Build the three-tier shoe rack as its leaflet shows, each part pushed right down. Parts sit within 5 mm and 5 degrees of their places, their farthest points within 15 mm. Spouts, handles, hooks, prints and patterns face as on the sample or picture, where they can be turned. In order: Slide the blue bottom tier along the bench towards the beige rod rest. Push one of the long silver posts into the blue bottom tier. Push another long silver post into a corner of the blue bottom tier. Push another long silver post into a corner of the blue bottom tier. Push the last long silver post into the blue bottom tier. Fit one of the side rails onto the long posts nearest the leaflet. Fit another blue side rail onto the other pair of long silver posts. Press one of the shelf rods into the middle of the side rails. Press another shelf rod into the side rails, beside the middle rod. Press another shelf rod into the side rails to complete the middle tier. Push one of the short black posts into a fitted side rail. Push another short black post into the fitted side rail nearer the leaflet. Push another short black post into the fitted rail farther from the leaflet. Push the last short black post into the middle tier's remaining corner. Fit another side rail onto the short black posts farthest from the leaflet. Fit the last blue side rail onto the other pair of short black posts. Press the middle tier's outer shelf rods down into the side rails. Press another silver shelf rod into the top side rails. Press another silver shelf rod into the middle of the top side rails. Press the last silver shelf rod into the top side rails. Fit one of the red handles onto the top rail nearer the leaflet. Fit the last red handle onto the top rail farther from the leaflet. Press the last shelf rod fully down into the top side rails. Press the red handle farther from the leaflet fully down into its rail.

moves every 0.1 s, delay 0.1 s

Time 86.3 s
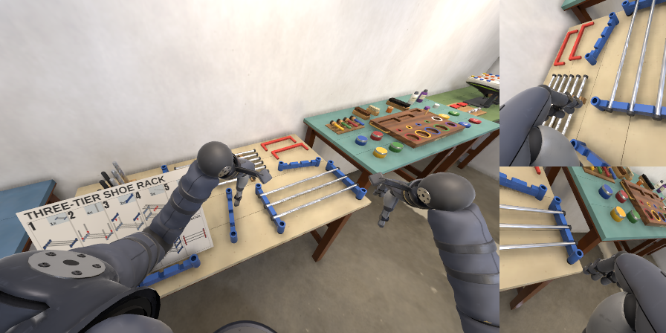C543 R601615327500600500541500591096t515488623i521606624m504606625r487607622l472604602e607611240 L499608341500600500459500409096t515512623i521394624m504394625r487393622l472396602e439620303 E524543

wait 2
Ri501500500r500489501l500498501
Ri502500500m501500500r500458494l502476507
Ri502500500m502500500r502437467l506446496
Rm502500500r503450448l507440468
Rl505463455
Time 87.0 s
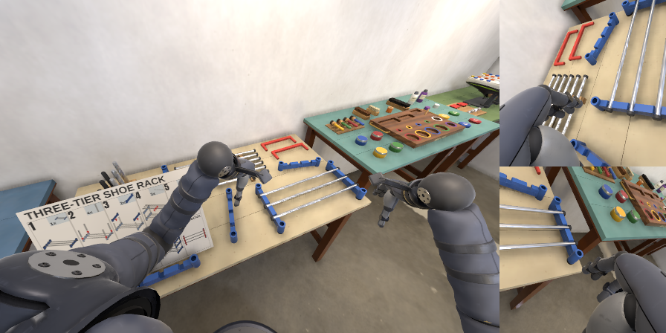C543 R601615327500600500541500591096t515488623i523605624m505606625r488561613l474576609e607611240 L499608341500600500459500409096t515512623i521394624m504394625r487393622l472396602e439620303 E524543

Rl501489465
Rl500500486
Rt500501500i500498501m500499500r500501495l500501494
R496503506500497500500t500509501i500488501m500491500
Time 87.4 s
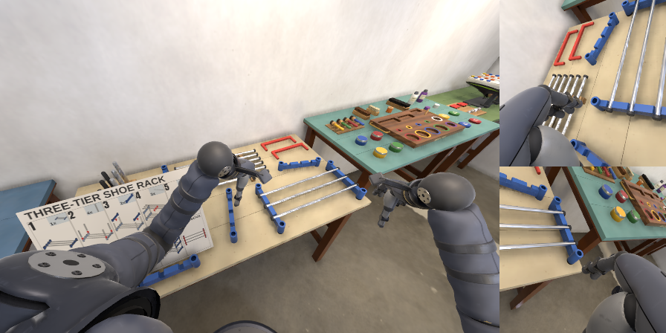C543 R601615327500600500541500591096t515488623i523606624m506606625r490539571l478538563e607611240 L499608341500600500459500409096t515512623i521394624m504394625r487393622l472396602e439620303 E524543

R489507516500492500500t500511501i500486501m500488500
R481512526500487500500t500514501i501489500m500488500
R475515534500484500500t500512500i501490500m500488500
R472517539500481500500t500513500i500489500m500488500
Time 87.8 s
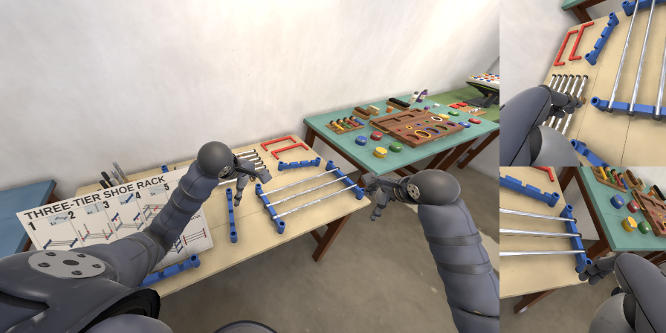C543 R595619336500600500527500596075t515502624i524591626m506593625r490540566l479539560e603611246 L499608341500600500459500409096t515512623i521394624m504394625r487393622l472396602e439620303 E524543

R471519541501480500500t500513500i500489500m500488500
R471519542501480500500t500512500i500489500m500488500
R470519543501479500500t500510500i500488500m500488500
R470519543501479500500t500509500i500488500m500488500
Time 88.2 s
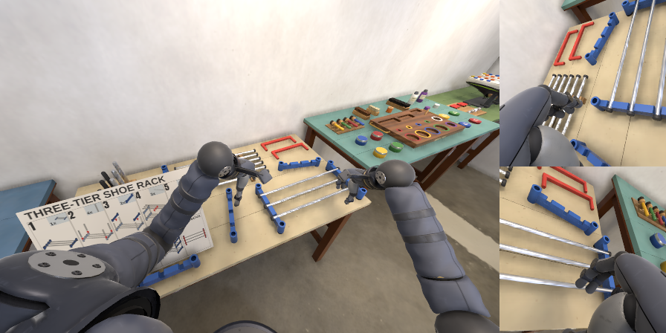C543 R584626351500600499502501600048t515515624i524578626m506579625r490540566l479539560e598608255 L499608341500600500459500409096t515512623i521394624m504394625r487393622l472396602e439620303 E524543

R470519542501480500500t500509500i500494500m500495500
R473517538501481500500t500503500i500496500m500495500
R478516531501483500500t500503500
R485517521501488500500t500503499i500497499m500497499r500500499l500500499
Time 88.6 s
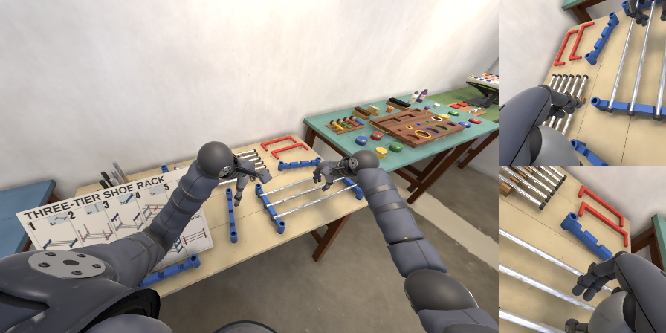C543 R572634369500600499472501596028t515525625i524567626m506569625r490540566l479539560e588600270 L499608341500600500459500409096t515512623i521394624m504394625r487393622l472396602e439620303 E524543

R491519512t501512497i499494498m500494498r500500497l500500498
R496516505t500501500i500501500m500499500r499500500l501500500
Rm500501501r500500501
Rl500500501
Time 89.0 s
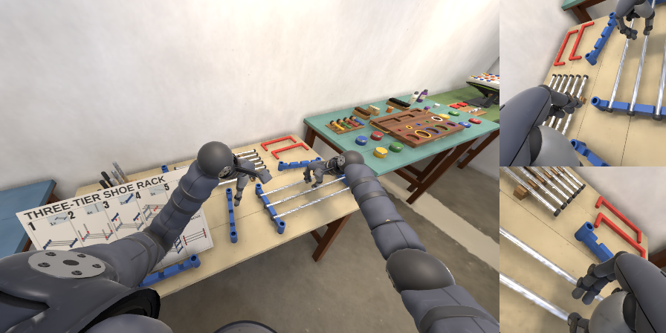C543 R568642376500600500461500592016t516532623i523563625m506564624r490540565l479539559e581596275 L499608341500600500459500409096t515512623i521394624m504394625r487393622l472396602e439620303 E524543

Ri500501500
hold
R501505501
R501512501500499501500
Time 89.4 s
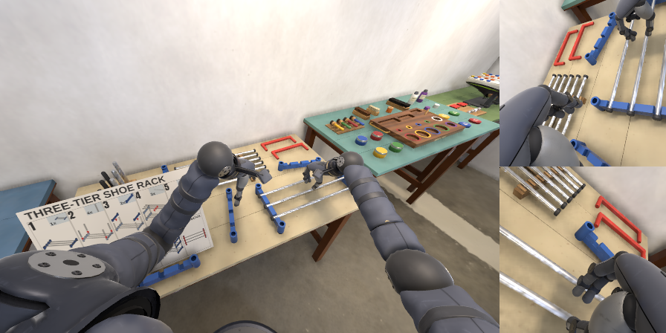C543 R568642376500600500462500592024t515527624i524566625m506566625r490540566l478539560e581596275 L499608341500600500459500409096t515512623i521394624m504394625r487393622l472396602e439620303 E524543

R501515501
R501514500500500500500
R500512500
R500511500
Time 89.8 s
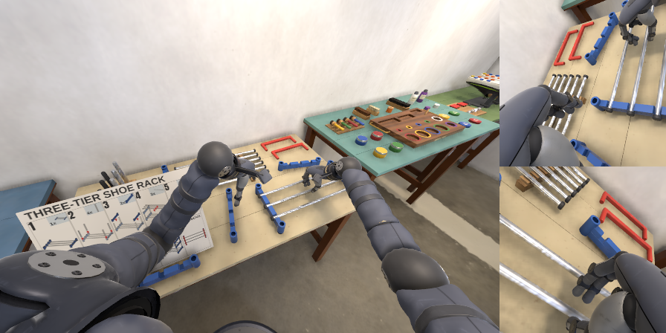C543 R568649376500600500461500592024t515527624i524566625m506566625r490540566l478539560e579596276 L499608341500600500459500409096t515512623i521394624m504394625r487393622l472396602e439620303 E524543

R500508500
hold
hold
Rt500501500m500499500
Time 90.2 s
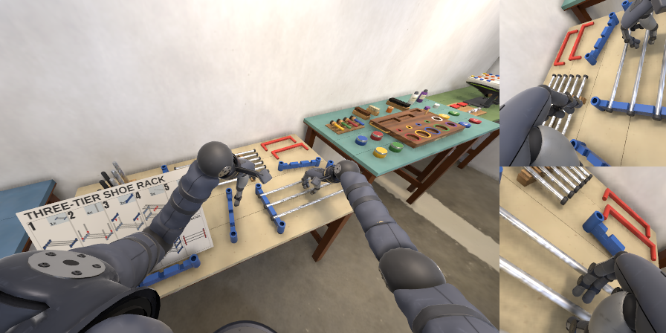C543 R568651376500600500461500592024t515527624i524566625m506566625r490540566l478539560e579597276 L499608341500600500459500409096t515512623i521394624m504394625r487393622l472396602e439620303 E524543

R500500499t500505500i500495500m500495500
hold
Rt500505500i500495500m500495500
Rt500504500i500495500m500495500
Rt500504500i500495500m500495500
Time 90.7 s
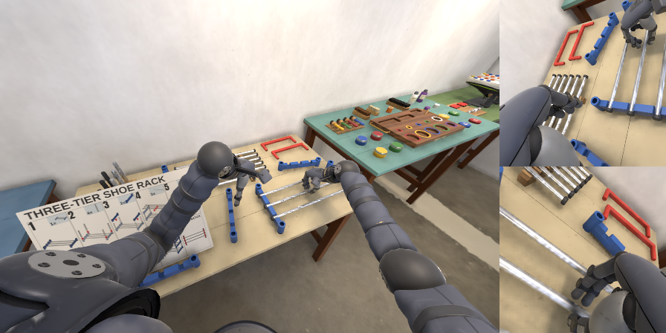C543 R568651376500600500461500592013t515532624i524561625m506560626r490540566l478539560e579597276 L499608341500600500459500409096t515512623i521394624m504394625r487393622l472396602e439620303 E524543

Rt500499500i500495500m500495500
Ri500495500m500494500
Rt500503499i500499499m500499499
Rt501510498i499498499m500498498r500500499l501500499
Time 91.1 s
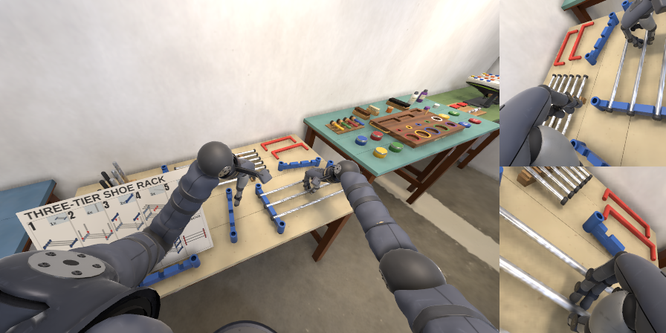C543 R568651376500600500461500592009t515532625i524556626m506556626r490540566l478539560e579597276 L499608341500600500459500409096t515512623i521394624m504394625r487393622l472396602e439620303 E524543

Rt501515496i499496498m500496497r500500497l501500497
Rt501516495i499494498m500493497
Ri499493497r500500497l501500497
Rm499492496r500500497l501500497
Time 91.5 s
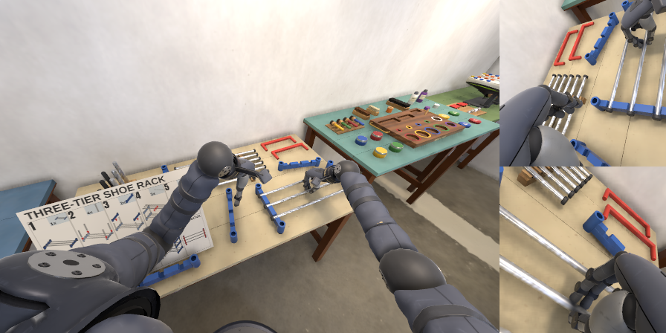C543 R568651376500600500461500592007t515535624i524557625m507556626r490540564l479539557e579597276 L499608341500600500459500409096t515512623i521394624m504394625r487393622l472396602e439620303 E524543

Rr500500497
Rr500500497l500500498
hold
Rm500493497r500501497l500501498
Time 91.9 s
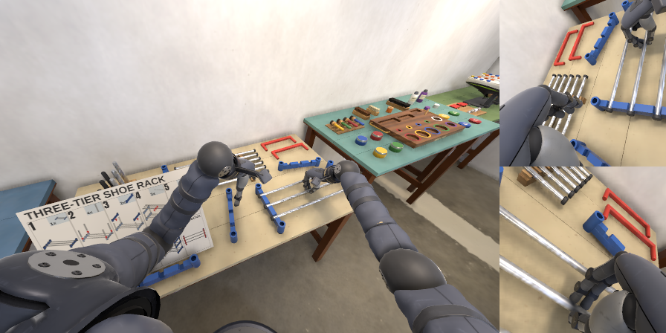C543 R568651376500600500461500592006t515535624i524556625m506556625r491540559l479539554e579597276 L499608341500600500459500409096t515512623i521394624m504394625r487393622l472396602e439620303 E524543

R495500499e503501499
R489500496e503505496
R484500493t502515495r499501499l500501499
R482500492
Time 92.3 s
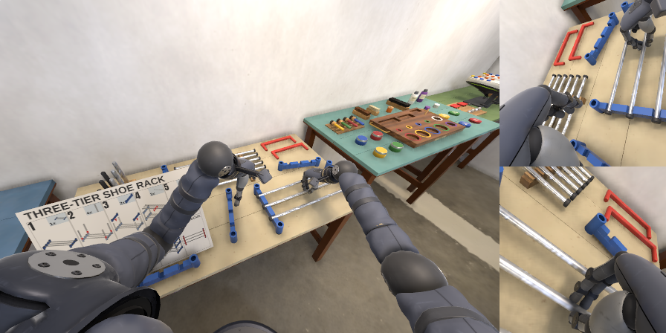C543 R565651375500600500461500592006t515535624i524556625m507556625r491541557l479540552e579598275 L499608341500600500459500409096t515512623i521394624m504394625r487393622l472396602e439620303 E524543

R482500492
R482500492r500501499l500501499
R483500492
R483500492
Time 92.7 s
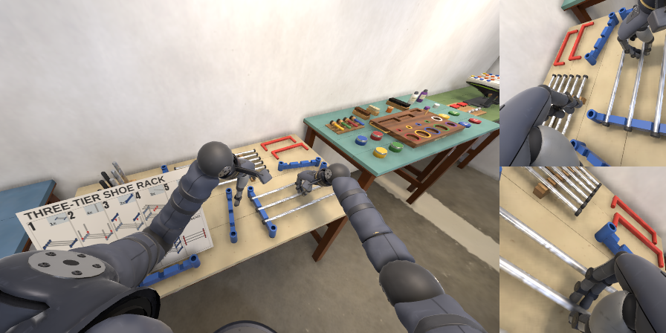C543 R558651372500600500461500592006t515535624i524556625m507556625r490542556l478541551e579602272 L499608341500600500459500409096t515512623i521394624m504394625r487393622l472396602e439620303 E524543

R482500493
R482500493
R482500492
R482500492
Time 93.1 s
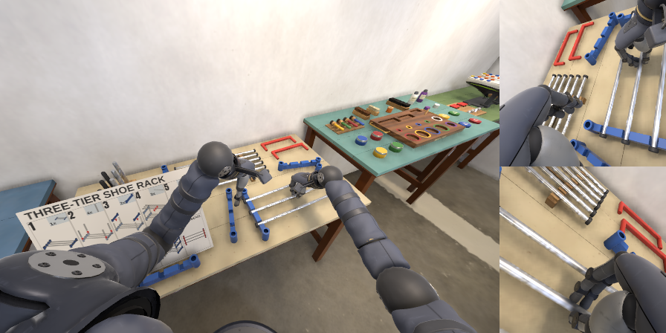C543 R552651369500600500461500592006t515535624i524556625m507556625r490542556l478542551e578605270 L499608341500600500459500409096t515512623i521394624m504394625r487393622l472396602e439620303 E524543

R486500494
hold
hold
Rt503515495m499492496r500501500
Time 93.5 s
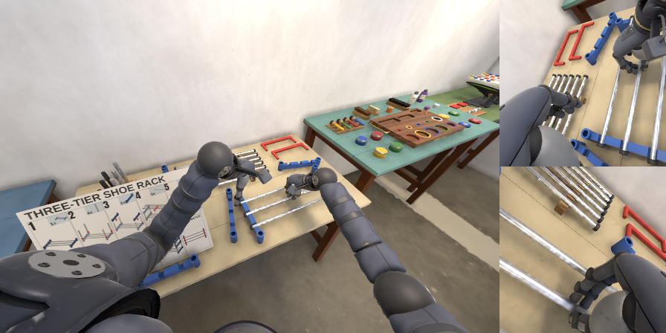C543 R547651367500600500461500592006t515535624i524556625m507556625r490542556l478542551e577607269 L499608341500600500459500409096t515512623i521394624m504394625r487393622l472396602e439620303 E524543

Rt503514495i498494498
Rt501507498i499497499m500496498
Rt499500500i501500500m501500500r500499500
Rt500498500i501502500m500502500
Rt500497500i500503500m500503500
Rt500497500i500504500m500504500
Rt500494500i500507500m500508500r500499502l500499502
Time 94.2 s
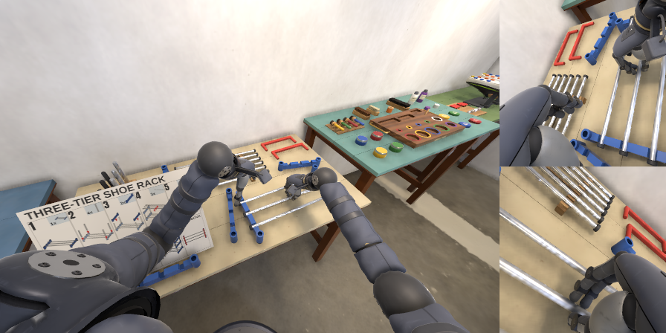C543 R547651367500600500461500592011t515532624i525558625m507558626r490542556l478542551e577607269 L499608341500600500459500409096t515512623i521394624m504394625r487393622l472396602e439620303 E524543

Rt500496500i500506500r500499503l500499503
Rr500499507l501498506
Ri499502500l500499504
hold
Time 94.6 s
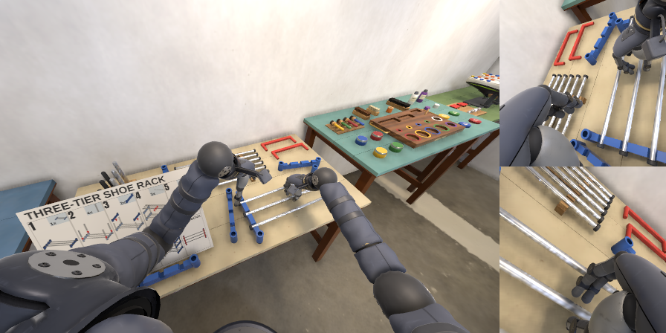C543 R547651367500600500461500592023t515528624i524565625m507566626r490540560l478540554e577607269 L499608341500600500459500409096t515512623i521394624m504394625r487393622l472396602e439620303 E524543

Rr500500502l500500502
Rr500500502
R500492500r500500502 L496497496501504499500e490498500
R500480500l500500501 L490492491501510497500e475494499
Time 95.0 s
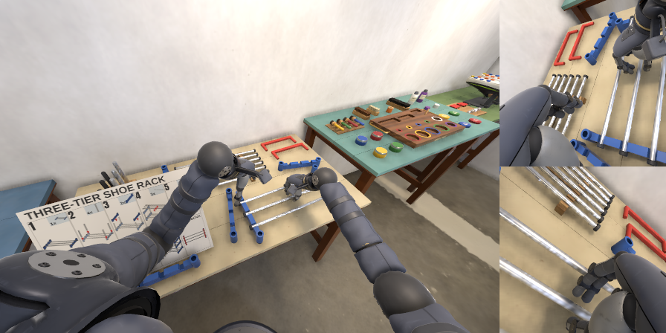C543 R547651367500600500461500592024t515527624i523566625m507566626r490540565l478540558e577607269 L499608341500600500459500409096t515512623i521394624m504394625r487393622l472396602e439620303 E524543

R500471500l500500501 L483488485501517495500e459489496
R499468499 L479485481502523493500e446484491
R499462499 L476483478502526493500e440480485
R500454500l501499501 L476481477502527492500e450484478
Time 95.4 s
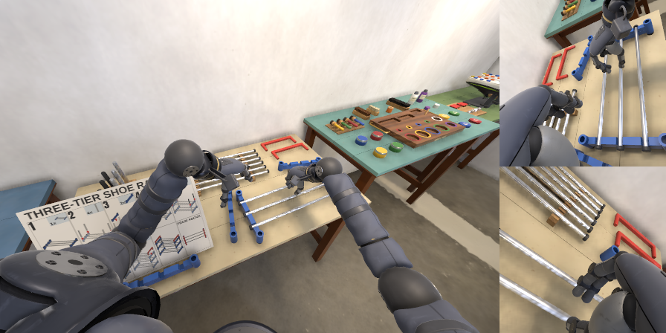C543 R547638367500600500461500592024t515527624i523566625m507566626r490540566l478540559e579605270 L492603334508600502435507424096t515512623i521394624m504394625r487393622l472396602e422615302 E524543

R500451500 L476481477502527492500e466494474
R500452500 L476481477502527492500e479501475
R500459500 L475481478502527492500e488504480
R500469500 L475482478502527492500e495505485
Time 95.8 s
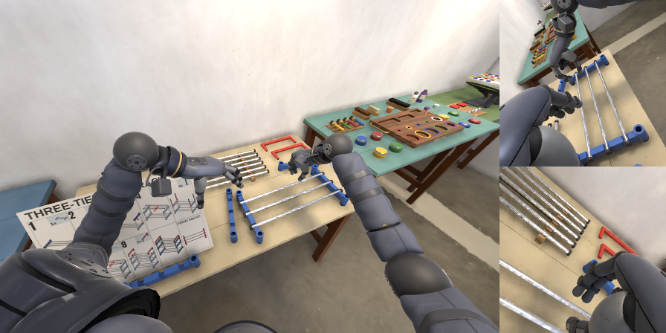C543 R547616367500600500461500592024t515527624i523566625m507566626r490540566l479539560e582596276 L480593323522598499410520461096t515512623i521394624m504394625r487393622l472396602e405612290 E524543

R500481500 L475483478502528492500e489498488
L475482478502528492500e486492492
R500499500 L475482479502527493500e484488494
L476482479502527493500e483485496
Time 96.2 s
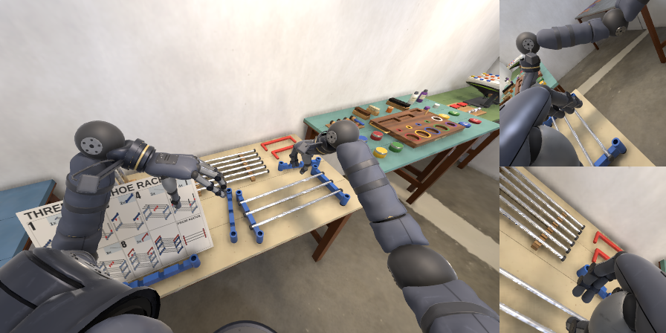C543 R547611367500600500461500592024t515527624i523566625m507566626r490540566l479539560e582594277 L470585313531595492405532501096t515512623i521394624m504394625r487393622l472396602e400610286 E524543

L476482479502527493500e482483497
L477483480502526493500e485485499
L480486483501522494500e487485499
L485489487501518495500e490488500
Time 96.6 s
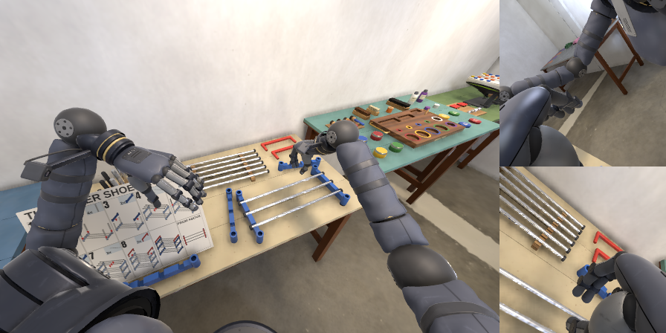C543 R547611367500600500461500592024t515527624i523566625m507566626r490540566l479539560e582594277 L462578305536592484414540533096t515512623i521394624m504394625r487393622l472396602e394605285 E524543

L491494492500511497500
L496498497
hold
hold
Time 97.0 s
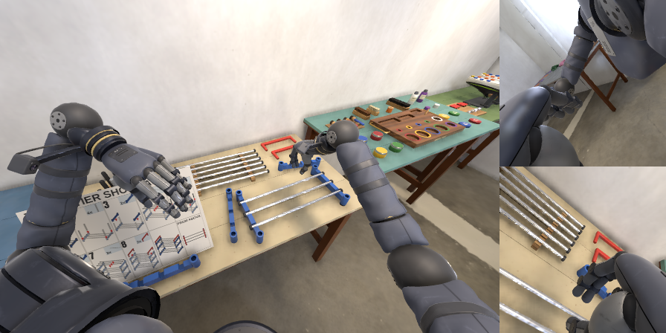C543 R547611367500600500461500592024t515527624i523566625m507566626r490540566l479539560e582594277 L458576302537590479421543544096t515512623i521394624m504394625r487393622l472396602e392602285 E524543

hold
R500497500 L501497500
R500490500e501490500 L501490500e499489501
R500482500e501482500 L500482500e499481501
R500476499e500478501 L500477500e499477502
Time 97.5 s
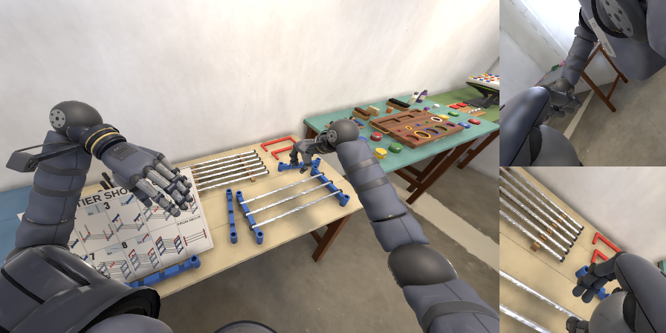C543 R547610367500600500461500592024t515527624i523566625m507566626r490540566l479539560e582594277 L458575302537590479421543544096t515512623i521394624m504394625r487393622l472396602e391602285 E524543

R500477499e500479501 L500477499e500478502
R500479500e500480500 L500479500e500479501
R500482500e500481500 L500482500e501481500
R500486500e499483499 L500486500e502484498
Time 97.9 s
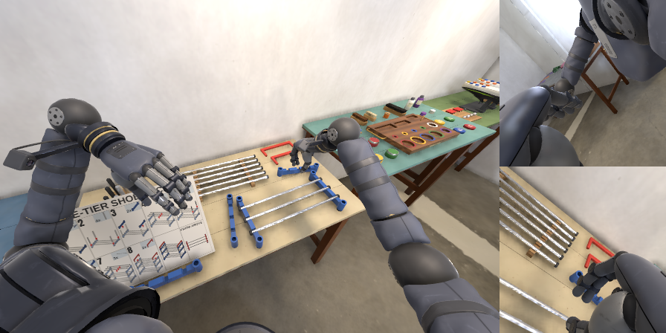C543 R547609367500600500461500592024t515527624i523566625m507566626r490540566l479539560e582593277 L458574302537590479421543544096t515512623i521394624m504394625r487393622l472396602e391600286 E524543

Re499490498 Le502491496
hold
L500500500500501500500
hold
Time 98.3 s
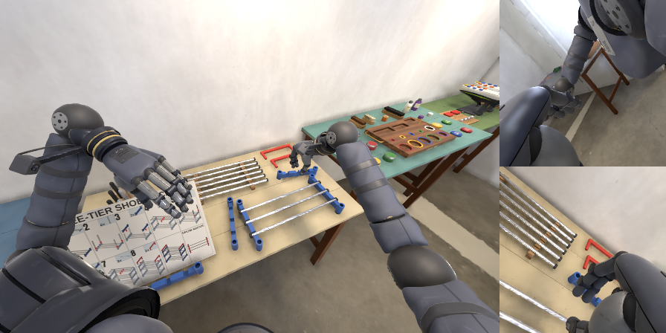C543 R547611367500600500461500592024t515527624i523566625m507566626r490540566l479539560e582594277 L458576302537590479421543544096t515512623i521394624m504394625r487393622l472396602e392601285 E524543

hold
hold
B502500505
B505500514
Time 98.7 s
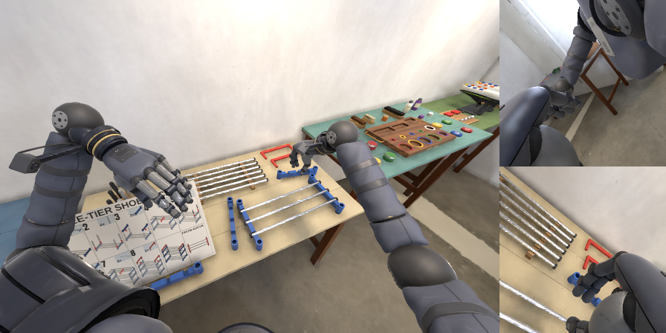C543 R547611367500600500461500592024t515527624i523566625m507566626r490540566l479539560e582594277 L458576302537591479421543544096t515512623i521394624m504394625r487393622l472396602e392601285 E524543

B508500525
R499500501 B511500535
L499500500 B514501544
B517501552
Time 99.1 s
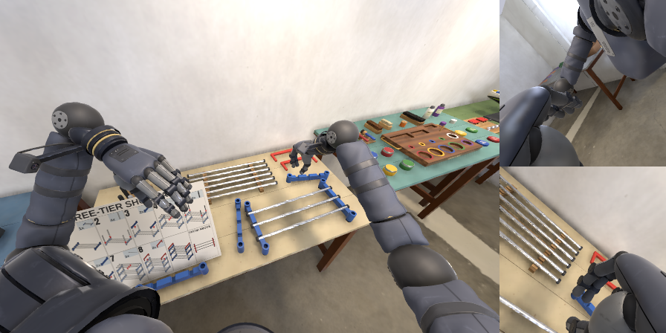C543 R547611367500600500461500592024t515527624i523566625m507566626r490540566l479539560e582594275 L458576302537591479421543544096t515512623i521394624m504394625r487393622l472396602e392601286 E524543

R499500501 L499500500500499500500 B520501558
B522501564
R499500501 B524502571
B525502575
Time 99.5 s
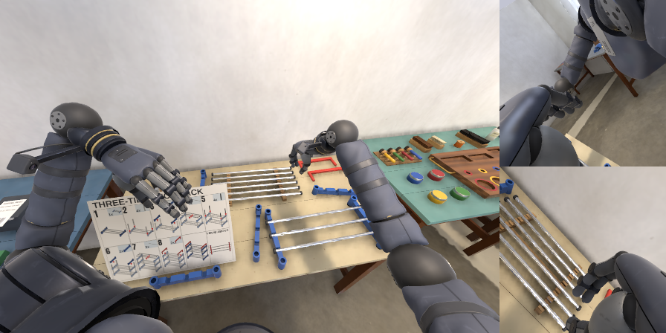C543 R547611368500600500461500592024t515527624i523566625m507566626r490540566l479539560e582593273 L458576302537591479421542544096t515512623i521394624m504394625r487393622l472396602e393601286 E524543

B526502577
B526502578
B527502580
B527502579
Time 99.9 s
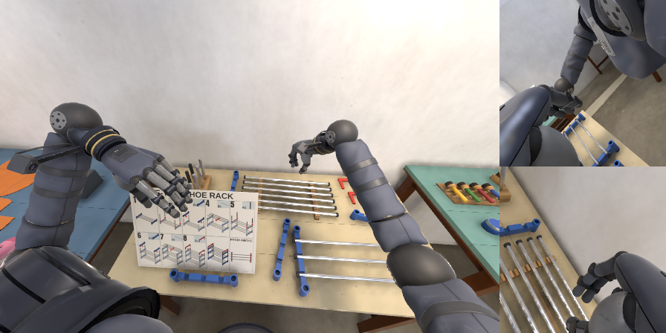C543 R547611368500600500461500592024t515527624i523566625m507566626r490540566l479539560e581593277 L458576302537591479421542544096t515512623i521394624m504394625r487393622l472396602e391601285 E524543

B526502576
B524502573
B523502568
B521502563
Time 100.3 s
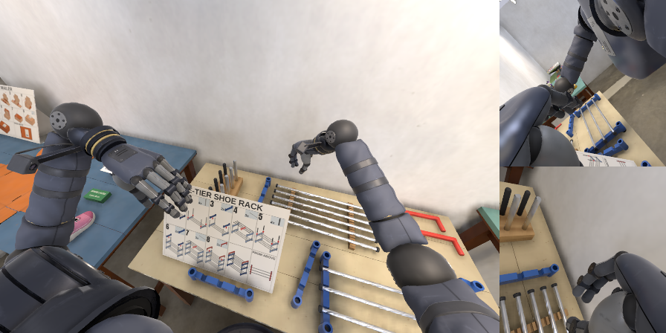C543 R547611368500600500461500592024t515527624i523566625m507566626r490540566l479539560e581593277 L458576302537590479421543544096t515512623i521394624m504394625r487393622l472396602e392601284 E524543

B519501555
R501500499 B516501548
B513501540
B510501532
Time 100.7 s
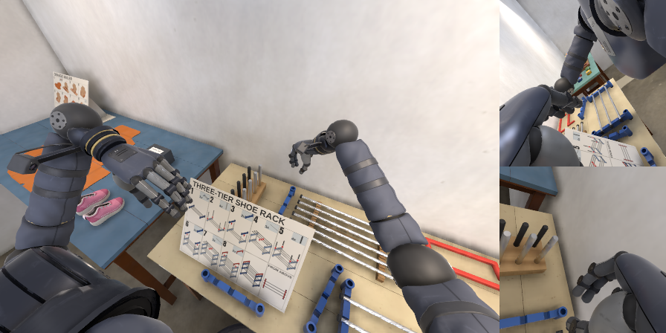C543 R547611367500600500461500592024t515527624i523566625m507566626r490540566l479539560e581593277 L458576302537590479421543544096t515512623i521394624m504394625r487393622l472396602e391601284 E524543

B507501521
R501500499 B504501511
R502500499 L502499499 B501501508
B500501519
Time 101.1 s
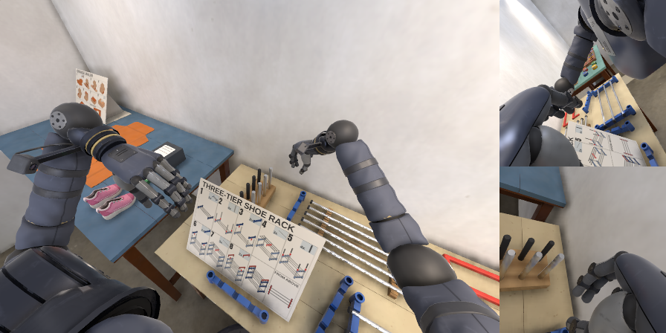C543 R547611367500600500461500592024t515527624i523566625m507566626r490540566l479539560e582594277 L458576302537590479421543544096t515512623i521394624m504394625r487393622l472396602e392601284 E524543

L500500499 B500501538
R497499500 B500501553
R496499501 B499501557
L498500500 B500501550
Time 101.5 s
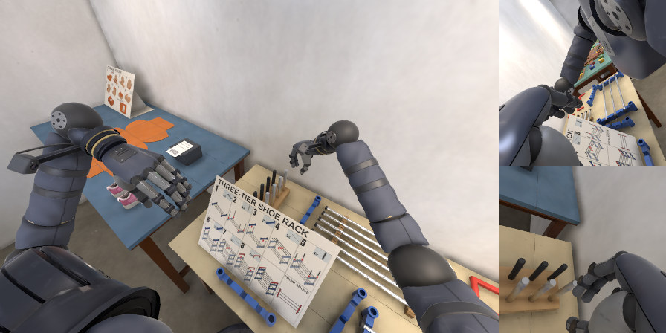C543 R547611367500600500461500592024t515527624i523566625m507566626r490540566l479539560e582593277 L458576302537590479421543544096t515512623i521394624m504394625r487393622l472396602e392601284 E524543

B500501536
B500501516
R504501499 L504500500
hold
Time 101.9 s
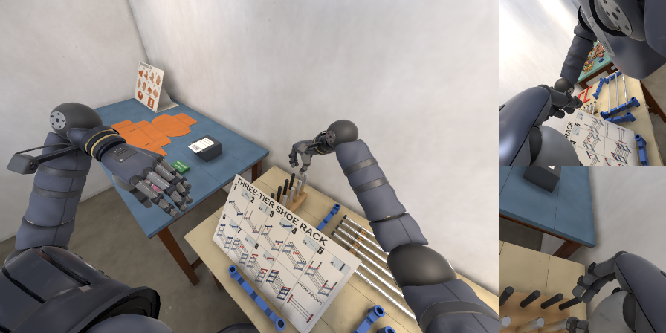C543 R547611367500600500461500592024t515527624i523566625m507566626r490540566l479539560e582593277 L458576302537590479421543544096t515512623i521394624m504394625r487393622l472396602e392602285 E524543

hold
L499499500
hold
hold
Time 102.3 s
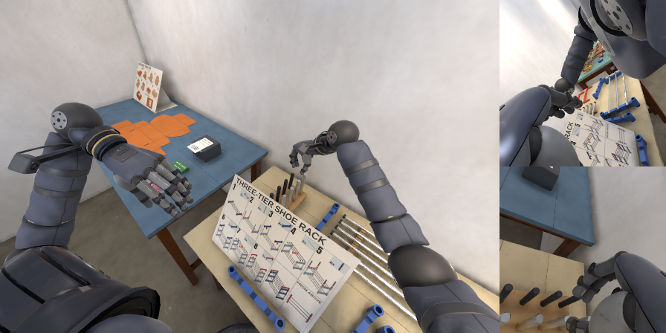C543 R547611367500600500461500592024t515527624i523566625m507566626r490540566l479539560e582594277 L458576302537591479421543544096t515512623i521394624m504394625r487393622l472396602e392601285 E524543

hold
B500500500 E495502
E476507
E447515
E414523
E385532
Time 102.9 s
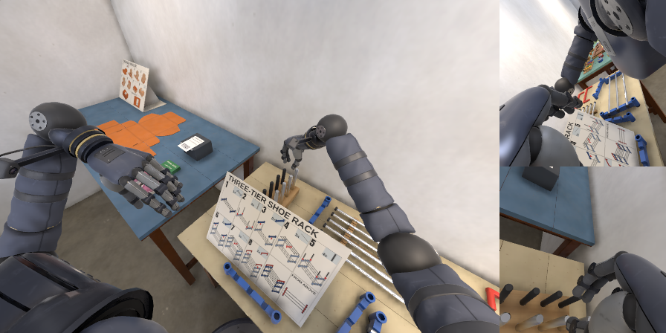C545 R535610371500600500453500588024t515527624i523566625m507566626r490540566l479539560e577593284 L452575298539591483417543537096t515512623i521394624m504394625r487393622l472396602e387601275 E519544

E363538
E351541
E350542
E360539
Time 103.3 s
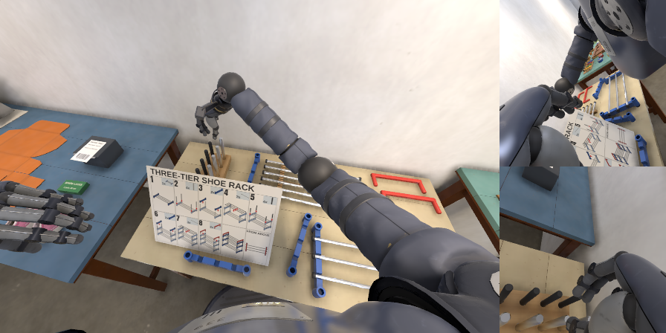C554 R445607365500600500410500544024t515527624i523566625m507566626r490540566l479539560e530589319 L420572257542591509412543481096t515512623i521394624m504394625r487393622l472396602e381597201 E483554

E379534
E408526
E443516
hold
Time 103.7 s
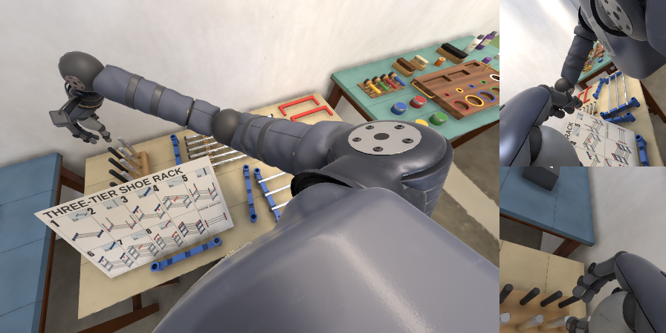C563 R386604323500600500400500495024t515527624i523566625m507566626r490540566l479539560e483587324 L417569217532591528432543441096t515512623i521394624m504394625r487393622l472396602e410594148 E454562

hold
hold
hold
hold
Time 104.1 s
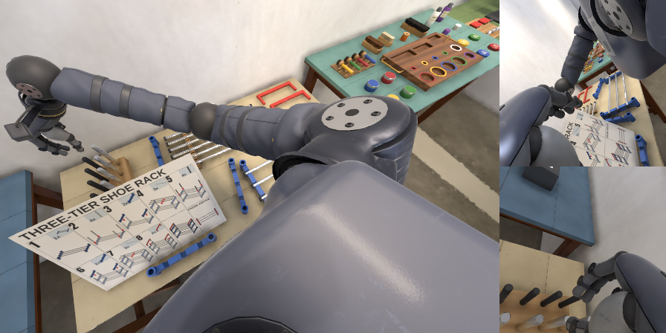C564 R381604316500600500401500489024t515527624i523566625m507566626r490540566l479539560e477586323 L418568212530591530436543436096t515512623i521394624m504394625r487393622l472396602e415594143 E450563

hold
Rt500498500i500503500m500502500
Rt500496500i500504500m500504500
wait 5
R499500500501501501500
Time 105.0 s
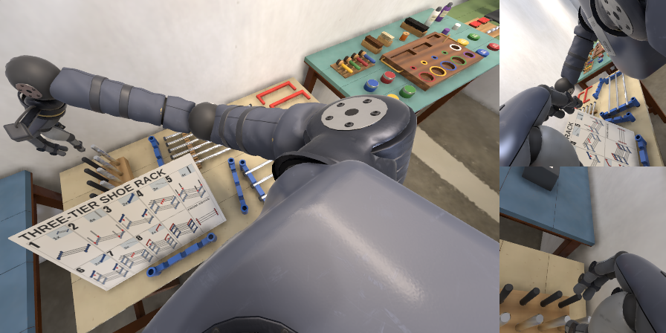C564 R381604316500600500401500489032t515523624i524570625m507570626r490540566l479539560e477586323 L418569212530591530436543436096t515512623i521394624m504394625r487393622l472396602e415594143 E450563

R497500499501502502500e503497506
R495501498502503504500e505493512
R493502498502504506500e507491515
R494506496501504507500e509490518
